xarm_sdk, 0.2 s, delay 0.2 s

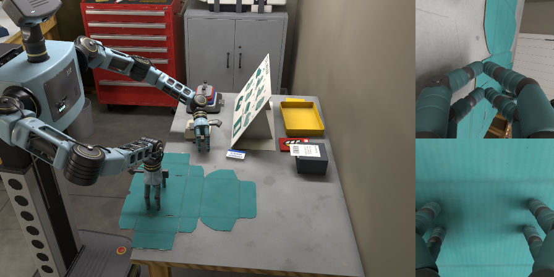R 416 -36 815, 1 0 -100, -12 99 0, 101, tips 18 -58 130, 19 58 131, -19 58 131, -19 -59 131. L 536 238 848, 27 -86 -44, 13 -42 90, 0, tips 19 4 131, 19 -8 132, -19 -7 131, -19 6 131. Base. Camera 824 -1050 1826, -17 80 -58, 98 20 -1
right.set_servo_cartesian([416.1, -36.0, 815.0, 179.9, 0.4, -173.3])
right.set_gripper_position(765)
right.move_thumb(18.2, -58.4, 130.5)
right.move_index(18.6, 58.4, 130.6)
right.move_middle(-18.6, 58.3, 130.8)
right.move_ring(-18.6, -58.9, 130.7)
left.set_servo_cartesian([536.2, 238.2, 847.7, 115.9, 0.1, 17.8])
left.set_gripper_position(0)
left.move_thumb(18.6, 4.5, 131.2)
left.move_index(18.6, -8.0, 131.6)
left.move_middle(-18.6, -6.6, 130.9)
left.move_ring(-18.6, 6.4, 130.9)
base.move(0.0, 0.0, 0.0)

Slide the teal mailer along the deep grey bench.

right.set_servo_cartesian([379.7, -41.0, 809.8, 180.0, -0.4, -173.9])
right.set_gripper_position(762)
right.move_thumb(18.2, -58.3, 131.5)
right.move_index(18.6, 58.2, 130.9)
right.move_middle(-18.6, 58.3, 131.8)
right.move_ring(-18.6, -56.9, 131.7)
left.set_servo_cartesian([536.4, 238.4, 848.9, 115.9, 0.0, 17.8])
left.move_thumb(18.6, 1.1, 129.7)
left.move_index(18.6, -2.6, 129.0)
left.move_middle(-18.6, -1.6, 129.0)
left.move_ring(-18.6, 1.4, 129.0)
base.move(-0.1, 0.0, 0.0)
